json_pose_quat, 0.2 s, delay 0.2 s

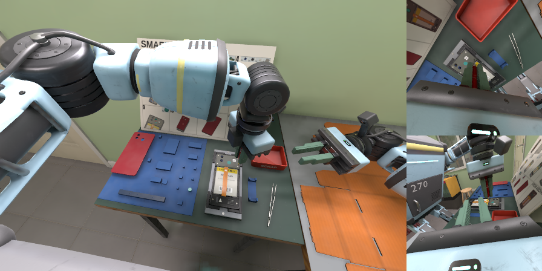R 477 -192 112, -32 95 0, 95 32 0, 20. L 479 -53 71, 0 0 -100, -88 -48 0, 10. Base. Head 9 49. Camera 225 12 433, 65 10 -75, 15 -99 0
{"right": {"position": [0.477, -0.192, 0.112], "rotation": [0.575, -0.412, -0.575, -0.411], "gripper": 0.020}, "left": {"position": [0.479, -0.053, 0.071], "rotation": [0.001, -0.859, 0.512, 0.002], "gripper": 0.010}, "base": [0.000, 0.000, 0.000], "head": [0.152, 0.849]}

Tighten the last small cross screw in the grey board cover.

{"right": {"position": [0.477, -0.191, 0.111], "rotation": [0.576, -0.411, -0.575, -0.412]}, "left": {"position": [0.479, -0.052, 0.072], "rotation": [0.000, -0.994, 0.109, 0.002], "gripper": 0.000}}
